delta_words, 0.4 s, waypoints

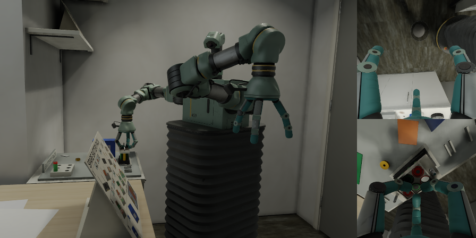R -269 380 1581, 1 100 0, 85 -1 53, 20, tips 0 -18 133, 16 9 132, -16 9 132. L 220 136 780, 0 100 0, -60 0 80, 142, tips 0 82 147, 71 -41 147, -71 -41 147. Base. Camera 470, 0 13 99, 100 -3 0

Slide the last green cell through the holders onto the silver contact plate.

R left 18 up 26 near 16 open 6t500497500i503502500m497502500 L right 0 tipaway 0 B500500500
